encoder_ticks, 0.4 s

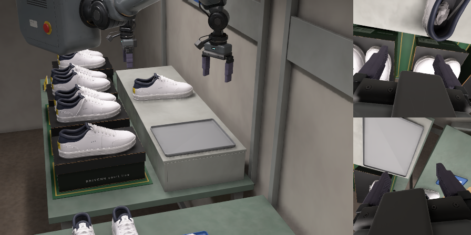R joints 1 116 -13 122 -66 16 122, 331 -489 435, 0 0 -100, 0 -100 0, 94. L joints 94 34 -111 102 -71 0 125, 469 179 308, 0 0 -100, -52 -86 0, 94. Torso joints 689. Base. Camera -949 -1500 1004, 66 63 -42, 69 -73 0
2060,3372,1895,3432,1299,2231,3433,94,3114,2440,790,3204,1237,2043,3475,94,689,0,0,2048

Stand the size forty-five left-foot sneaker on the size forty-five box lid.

2062,3372,1894,3432,1299,2232,3433,94,3123,2252,765,3015,1263,2118,3476,94,687,0,0,2048
